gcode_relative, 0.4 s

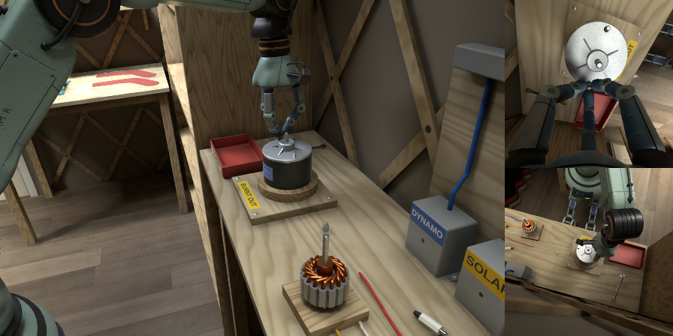R 520 192 136, 0 -10 -100, -97 23 -2, 9, tips 0 -12 146, 11 6 147, -11 6 146. Base. Camera 286 -496 442, 21 85 -48, 96 -27 -6

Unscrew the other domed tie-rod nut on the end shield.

G91 G1 X-0.2 Y0.1 Z1.6 A2.0 B-4.5 C-49.8 S14.7
M100 (thumb) 0.0 -1.0 0.0
